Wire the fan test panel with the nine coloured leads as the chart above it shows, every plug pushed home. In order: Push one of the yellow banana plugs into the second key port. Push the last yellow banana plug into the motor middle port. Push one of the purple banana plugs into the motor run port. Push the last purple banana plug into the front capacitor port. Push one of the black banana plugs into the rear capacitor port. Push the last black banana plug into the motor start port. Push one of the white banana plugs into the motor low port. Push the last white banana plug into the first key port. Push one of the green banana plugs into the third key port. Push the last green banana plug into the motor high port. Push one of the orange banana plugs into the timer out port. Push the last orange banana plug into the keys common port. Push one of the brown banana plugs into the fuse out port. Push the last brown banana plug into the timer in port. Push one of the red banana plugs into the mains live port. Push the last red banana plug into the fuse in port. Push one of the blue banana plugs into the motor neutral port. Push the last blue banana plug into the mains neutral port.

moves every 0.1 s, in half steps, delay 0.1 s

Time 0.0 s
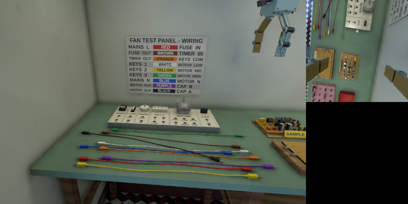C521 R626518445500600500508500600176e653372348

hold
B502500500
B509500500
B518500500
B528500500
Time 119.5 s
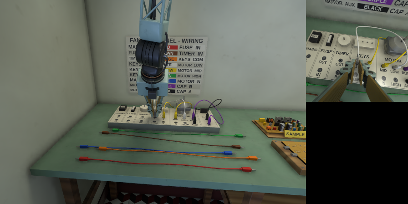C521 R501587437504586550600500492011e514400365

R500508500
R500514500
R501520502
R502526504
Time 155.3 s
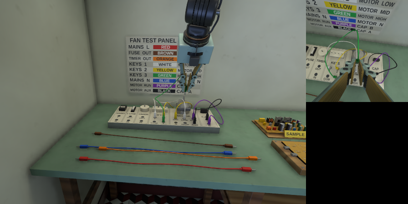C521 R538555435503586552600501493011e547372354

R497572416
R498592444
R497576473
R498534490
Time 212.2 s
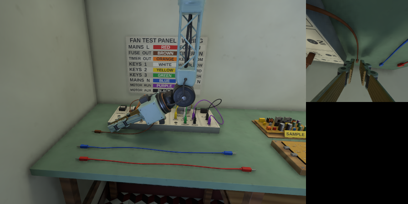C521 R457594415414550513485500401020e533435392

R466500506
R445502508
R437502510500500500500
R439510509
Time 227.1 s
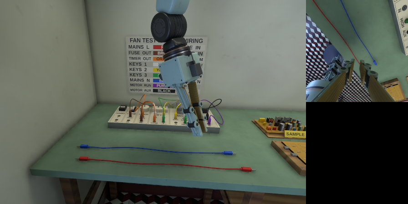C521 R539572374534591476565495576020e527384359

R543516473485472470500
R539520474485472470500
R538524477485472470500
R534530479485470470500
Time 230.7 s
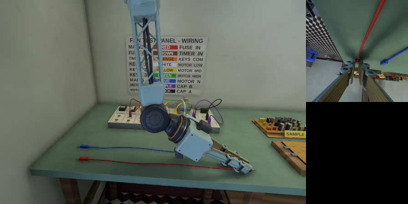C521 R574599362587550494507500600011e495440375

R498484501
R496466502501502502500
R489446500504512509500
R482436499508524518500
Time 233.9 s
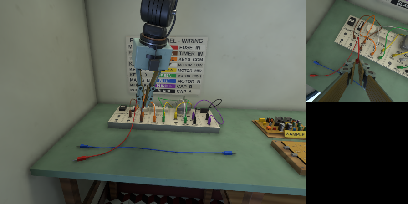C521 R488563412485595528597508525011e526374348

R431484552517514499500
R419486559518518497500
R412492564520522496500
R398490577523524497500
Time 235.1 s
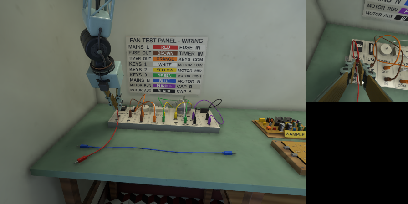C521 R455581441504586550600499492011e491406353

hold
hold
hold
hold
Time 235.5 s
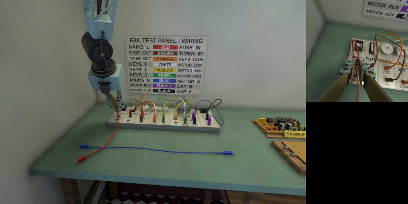C521 R455583441504586550600500493011e490407354

R504506494
R509512490
R508512492
R503508497
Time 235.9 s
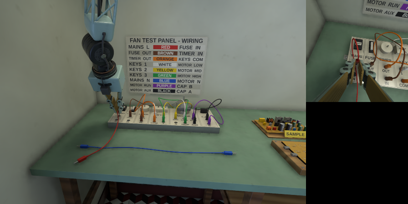C521 R456584440504586550600500493011e490408354

R497502499
R492500501
R481500502
R473502503
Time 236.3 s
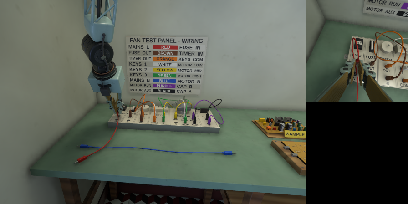C521 R455584440504586550600500493011e490408354

R464500502
R465498504
R475498502
R488498503
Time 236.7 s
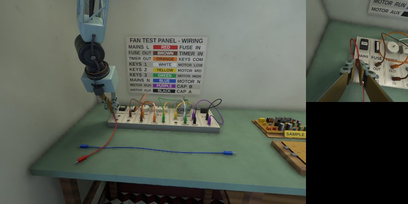C521 R448585440504587550600499492011e486411353

R508496503
R526494504
R534492503
R531494502
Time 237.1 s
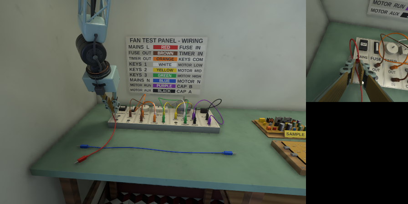C521 R451584441503586550600500493011e487410353

R524498500
R513500501499502498500
hold
hold
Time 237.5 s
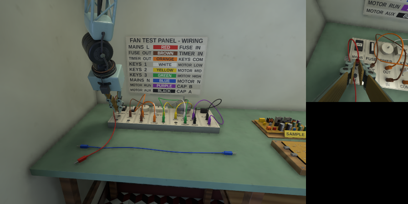C521 R455583441504587550600500492011e490408354

hold
hold
R500504500
R500508500
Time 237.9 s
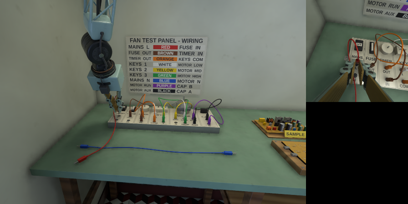C521 R455583441504587550600500492011e490408354

R500514500
R500514500
R500514500
R500514500
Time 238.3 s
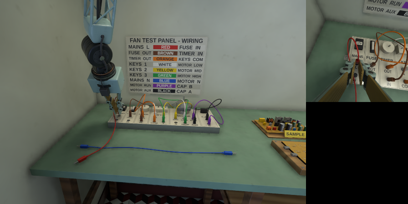C521 R455586441504587550600500492011e489410355

hold
hold
hold
R501506502
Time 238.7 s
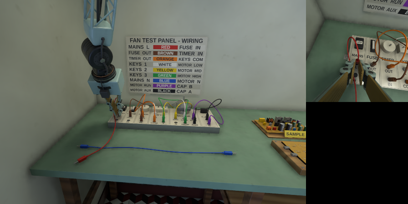C521 R455587441504587550600500492011e489411355

R501512502
R501520502
R502524504
R502524506
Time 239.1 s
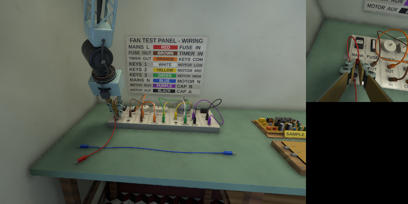C521 R455589441504586550600500492011e488412355

R502524506
hold
hold
hold
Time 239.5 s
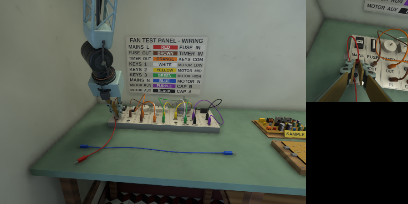C521 R455589441504586551600500492011e488413355

hold
R502516504
R502508504
R501504502
R503500501
hold
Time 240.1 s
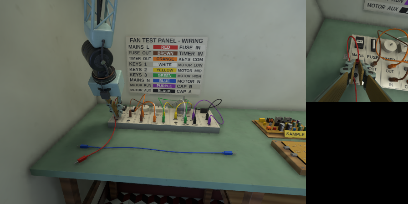C521 R455589441504587550600500492011e488412356

hold
R501500502500500500510
R500500500500500500509
hold
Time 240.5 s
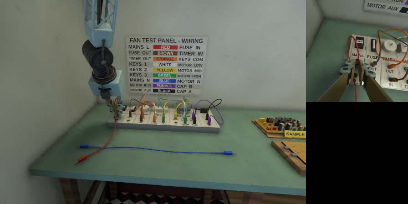C521 R455589441504587550600500493011e489412356

hold
hold
hold
R500492496
R499478487
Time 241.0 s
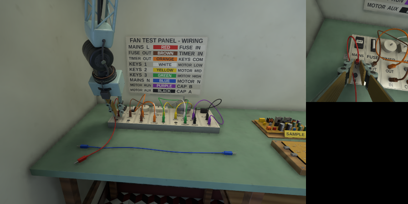C521 R455589441504587550600500492020e489412356

R498456475
R498436464
R498430460497502508500
R497434462492504521500
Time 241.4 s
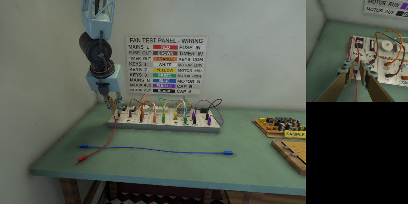C521 R454581437503587550600500493020e490405351

R499446468485506530500
R500454470480506535500
R498464466477506534500
R498474460476506534500
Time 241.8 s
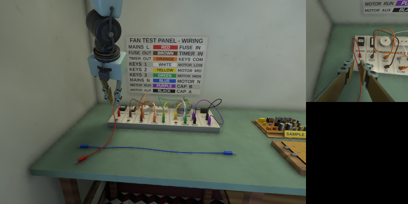C521 R454568430489589544598518488020e500391347

R495484454475506533500
R498498451471506530500
R498506451469506529500
R501514452465506526500
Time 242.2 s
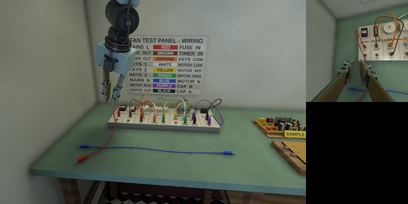C521 R452564421472591530591535479020e510384348

R500516454463506525500
R496516456463504525500
R496518460464504522500
R496518460463504520500
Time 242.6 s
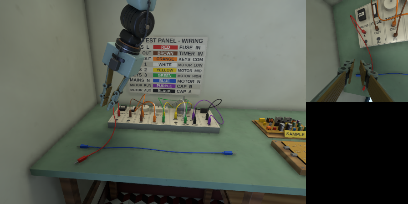C521 R452566412458590511583543465020e517386355

R497520462460504519500
R498520464460504517500
R498520464459502516500
R495522463460500513500
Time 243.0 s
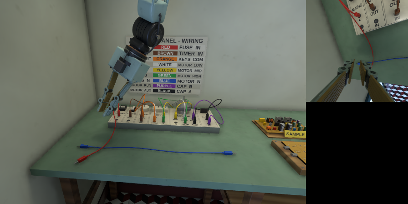C521 R451570404448585490576542451020e521394364

R496526465459500511500
R497528467459500511500
R497532468458498509500
R498536470459496507500
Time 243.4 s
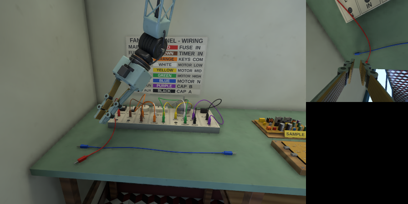C521 R450574396442575469574531440020e522406373

R497540473459496505500
R496544476458494503500
R496550480460492502500
R496558486461490500500
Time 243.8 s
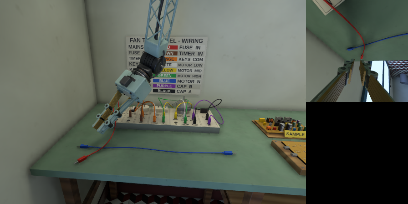C521 R450582391443562447575514436020e521426384

R498558490469492498500
R498550494483496501500
R498530494494500502500
hold
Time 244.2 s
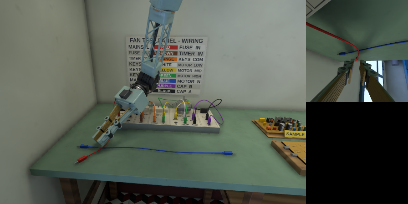C521 R449593389448550431579499439020e518449391

hold
hold
hold
R491500489
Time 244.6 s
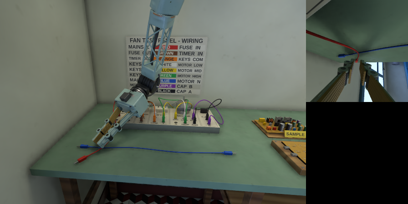C521 R449594388447550432579500439020e518451391

R480500474
R466500456500502500500
R461502449500504500500
R462510453
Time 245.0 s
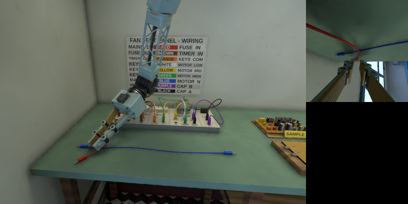C521 R445594383446550432579500438020e515449389

R469520463500502500500
R482524479500502500500
R495518493
R500512500
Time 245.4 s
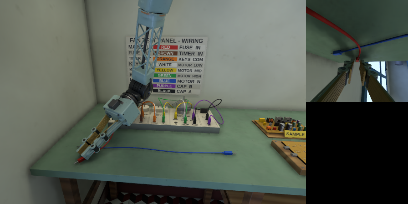C521 R439598375445550433577500437020e509449386

R500508500
R500504500
hold
R500504500500500500490
R500504500502500499490
R500504500502500499490
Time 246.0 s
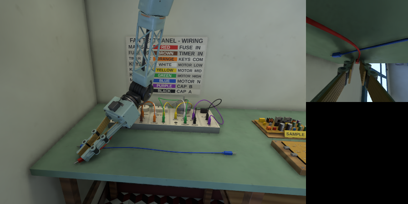C521 R439599375445550433577500436020e509451387

R500504500502500499491
R500504500500500500494
R500504500500500500494
R500504500500500500494
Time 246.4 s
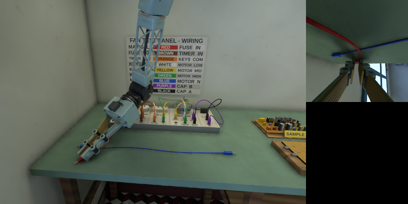C521 R439599375445550433577500436011e509451387

hold
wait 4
R500486500
R502464504502500499500
R510432513509504501500
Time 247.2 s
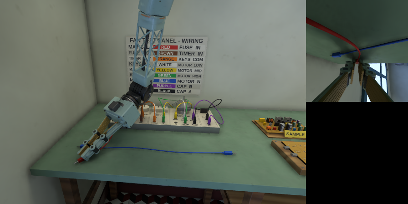C521 R439599375445550433577500436011e509450387

R520410526519508503500
R532398539526510504500
R535398546530510504500
R532400549532508504500
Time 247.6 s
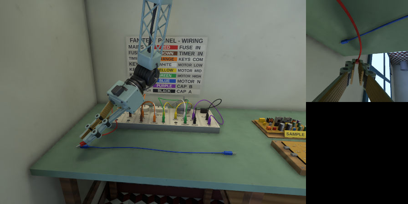C521 R443582380439556443573510432011e516428383

R527400554534506503500
R522402556538506501500
R517404554539504500500
R513406551539504500500
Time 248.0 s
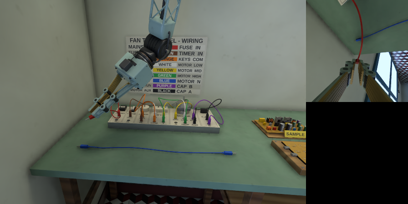C521 R449561391434565462568530433011e527402372

R511408552540504498500
R511410552540504498500
R511410552540504496500
R511412552541504493500
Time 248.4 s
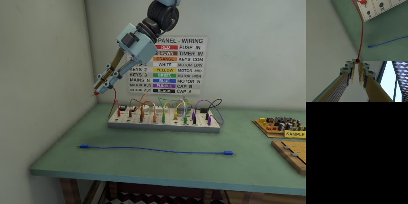C521 R451542402433573484566548442011e533380358

R511410550541502493500
R511410550540502492500
R512410554540502492500
R515416561541504489500
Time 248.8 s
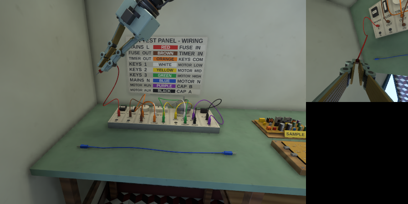C521 R454523413436577507567560457011e538365342

R519422570541504489500
R522436586538506486500
R524452601537508484500
R528476610535510481500
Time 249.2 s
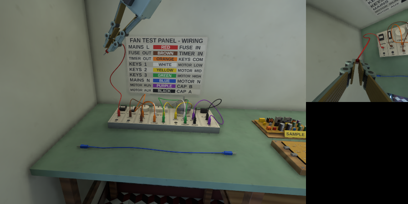C521 R458507427442576529572564473011e541356331

R529496614532510478500
R529520612526510476500
R527542608524510474500
R521562595519508472500
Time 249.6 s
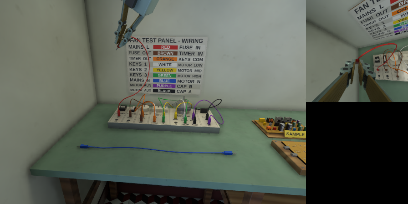C521 R464506449455577546580558482011e539359335

R518578582515508470500
R514592568511506469500
R509596557508504468500
R509610527501502467500
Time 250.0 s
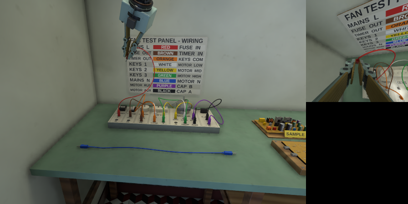C521 R469522466472578556589543484011e530370346

R504604500498498466500
R498588464499496468500
R499582418492494466500
R492558397492490466500
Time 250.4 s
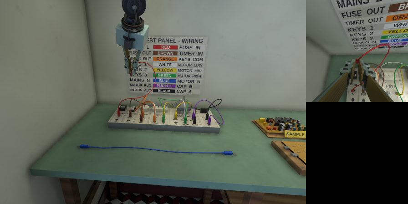C521 R471543466489583555596522485011e519383353

R493554388491490469500
R492550386491492478500
R492550386493496488500
R494554389
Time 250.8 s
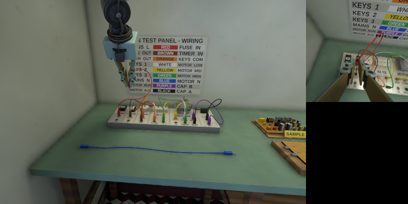C521 R469553444502585552600502492011e508384346

R494564396
R495584424
R498598455
R501592482
